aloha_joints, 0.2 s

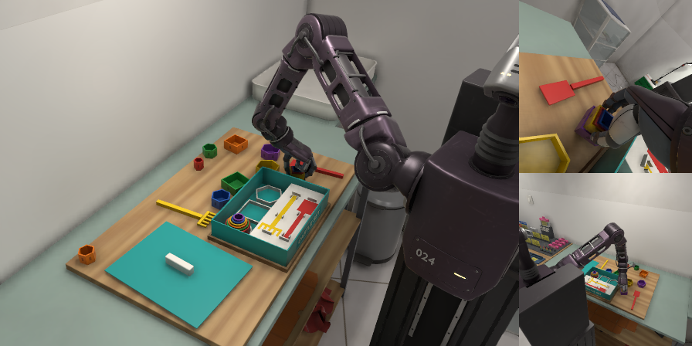R joints 30 132 -114 106 -51 58 -13, -94 -472 60, 0 0 -100, -67 74 0, 35, tips 12 15 105, 20 62 106, 5 62 105, -8 36 47, -18 35 43. Torso joints 604. Base. Camera 745 107 773, -62 -53 -58, -67 74 5
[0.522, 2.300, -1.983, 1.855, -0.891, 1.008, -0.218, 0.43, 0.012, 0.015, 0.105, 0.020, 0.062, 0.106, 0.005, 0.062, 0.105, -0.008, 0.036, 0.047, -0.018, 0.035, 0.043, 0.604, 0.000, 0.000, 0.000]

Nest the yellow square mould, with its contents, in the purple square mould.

[0.522, 2.300, -1.983, 1.856, -0.891, 1.006, -0.218, 0.46, 0.012, 0.013, 0.105, 0.020, 0.064, 0.106, 0.005, 0.064, 0.105, -0.008, 0.036, 0.047, -0.018, 0.034, 0.043, 0.604, 0.000, 0.000, 0.000]
